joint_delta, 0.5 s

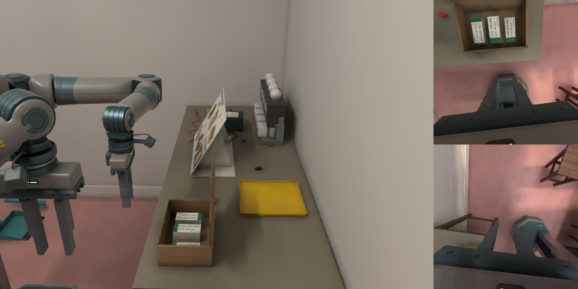R joints 106 71 -79 116 107 -110 -41, 465 -423 349, 0 0 -100, -100 0 0, 40. L joints 88 17 -86 114 -91 94 -78, 480 -9 178, 0 0 -100, 7 -100 0, 36. Torso joints 636. Base. Camera 776 -962 817, -2 90 -43, 100 3 0

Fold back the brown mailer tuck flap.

R500501500500500501500500 L565511545356563551343500 B500500500
